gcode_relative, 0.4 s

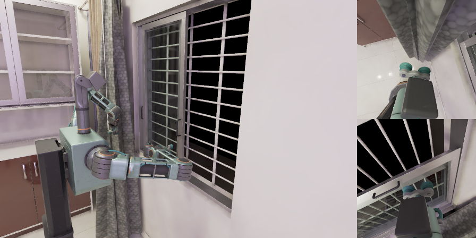R 587 -15 1169, 97 15 -21, -22 8 -97, 40. L 382 516 1190, 18 62 -76, 88 -45 -16, 40. Camera -187 -1091 1697, 60 77 -23, 79 -61 2

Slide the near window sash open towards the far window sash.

T1 G91 G1 X-17.5 Y-11.2 Z-1.6 A1.7 B2.6 C2.8 S40.0
T2 G91 G1 X-1.1 Y0.6 Z-0.1 A0.0 B0.0 C0.1 S40.0
